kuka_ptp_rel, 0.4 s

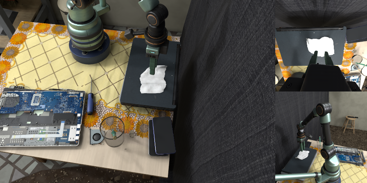R joints -16 8 125 48 -23, 323 92 128, -1 0 -100, 63 -78 0, 24. Camera 721 -254 802, -44 30 -85, 59 81 -2

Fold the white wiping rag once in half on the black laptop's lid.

PTP_REL {A1 0.00, A2 2.42, A3 0.69, A4 -3.14, A5 -5.25}
